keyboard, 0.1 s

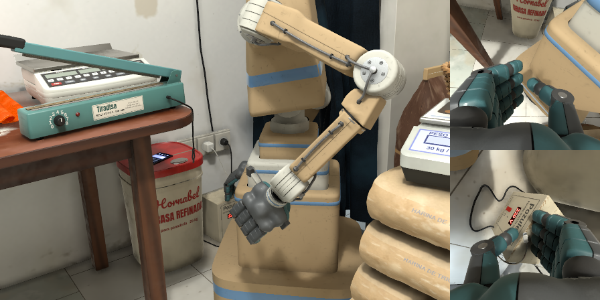R 4 913 2011, -50 85 13, -83 -52 21, 28, tips 0 -28 180, 43 26 184, 14 26 184, -14 26 184, -43 26 184. L 48 677 1296, -32 72 62, 80 -14 58, 7, tips 0 18 180, 43 -15 183, 14 -15 183, -14 -15 183, -43 -15 183. Camera 1120, -2 33 94, 100 5 0

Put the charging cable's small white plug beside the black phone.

R> d2 w3 q1 x1
